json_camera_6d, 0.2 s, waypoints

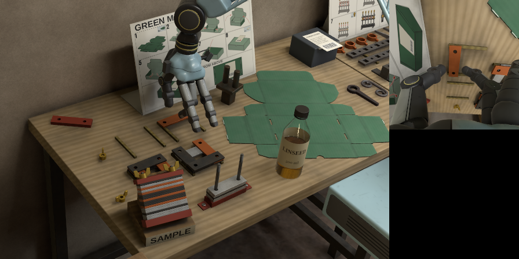R -51 -65 1710, -16 82 55, 62 51 -59, 36, tips 0 -31 176, 30 125 157, 0 28 177, -30 125 157. Base. Camera 1030, 8 -80 -60
{"arm": {"position": [-0.051, -0.065, 1.710], "rotation": [0.768, -0.244, 0.592, 0.620, 0.514, -0.592], "gripper": 0.036, "thumb": [0.000, -0.031, 0.176], "index": [0.030, 0.125, 0.157], "middle": [0.000, 0.028, 0.177], "ring": [-0.030, 0.125, 0.157]}, "base": [0.000, 0.000, 0.000]}

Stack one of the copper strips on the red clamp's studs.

{"arm": {"position": [-0.052, -0.054, 1.719], "rotation": [0.770, -0.241, 0.591, 0.617, 0.518, -0.592], "gripper": 0.036, "thumb": [0.000, -0.031, 0.176], "index": [0.030, 0.125, 0.157], "middle": [0.000, 0.028, 0.177], "ring": [-0.030, 0.124, 0.157]}, "base": [0.000, 0.000, 0.000]}
